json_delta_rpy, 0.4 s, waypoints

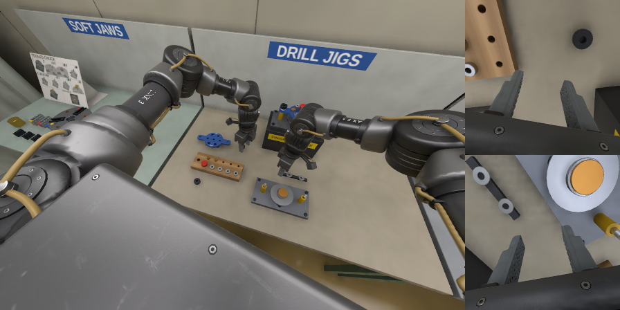R 535 -9 115, -1 -1 -100, -98 20 1, 48. L 584 203 107, 0 -1 -100, 98 -20 0, 48. Base. Head 27 54. Camera 116 34 713, 52 27 -81, 45 -89 0

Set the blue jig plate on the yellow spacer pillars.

{"right": {"position": {"x": 14.6, "y": 45.6, "z": -31.3}, "rotation": {"roll": 0.1, "pitch": -0.4, "yaw": 0.0}}, "left": {"position": {"x": -0.1, "y": -0.6, "z": -4.2}, "rotation": {"roll": 0.0, "pitch": -0.1, "yaw": 0.0}}}
